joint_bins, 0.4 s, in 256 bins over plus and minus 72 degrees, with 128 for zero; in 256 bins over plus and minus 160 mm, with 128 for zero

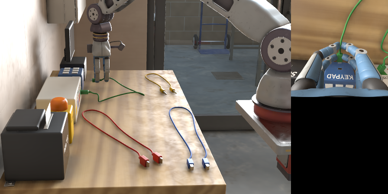R joints 43 56 68 0 56 -136, 811 -480 44, 0 0 -100, -5 100 0, 0, tips 19 -3 146, 18 6 146, -18 13 146, -18 -13 146. Torso joints 387. Base. Camera 846 1181 536, -12 -94 -32, -99 12 1

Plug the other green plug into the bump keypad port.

127 128 128 128 128 134 0 128 128 128 128 128 128 128 128 128 128 128 128 128 128 128 128
